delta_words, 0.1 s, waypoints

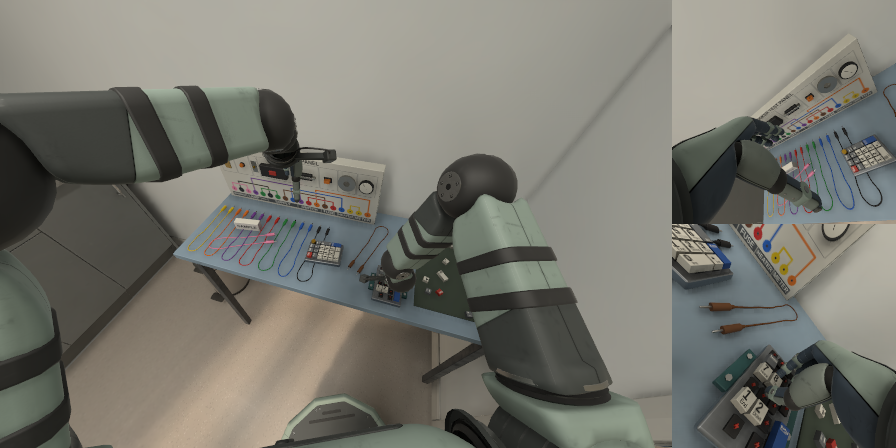R 167 649 365, 0 100 0, 28 0 96, 7, tips 13 26 105, 13 54 106, 6 36 57, -8 35 51. L -93 324 429, 0 100 0, 13 0 -99, 81, tips 13 10 103, 18 -89 104, 3 -89 105, -11 -90 102. Base. Camera 685, 0 73 68, 100 0 0

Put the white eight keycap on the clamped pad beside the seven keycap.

R right 0 ccw 1 open 1t500499500i500500500m500500500r500500500 L right 0 B500500500
